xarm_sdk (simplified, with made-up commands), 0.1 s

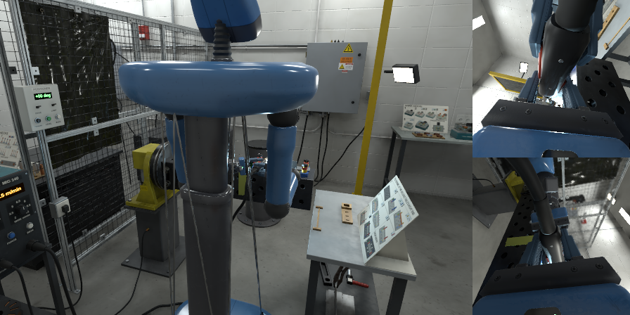R 476 -30 250, 40 91 -7, 0 8 100, 39. L 550 -33 249, 41 -91 8, 0 -9 -100, 46. Base. Camera -937 -372 791, 90 29 -31, 31 -95 1
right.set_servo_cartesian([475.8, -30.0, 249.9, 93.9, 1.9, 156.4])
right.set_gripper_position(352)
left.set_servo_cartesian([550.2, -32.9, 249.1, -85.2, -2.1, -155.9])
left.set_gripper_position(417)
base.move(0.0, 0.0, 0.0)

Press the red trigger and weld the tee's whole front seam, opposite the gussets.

right.set_servo_cartesian([474.6, -31.6, 252.8, 93.2, 2.1, 156.7])
right.set_gripper_position(262)
left.set_servo_cartesian([550.0, -34.7, 248.6, -85.1, -1.7, -155.9])
left.set_gripper_position(338)
base.move(-0.1, 0.0, 0.0)
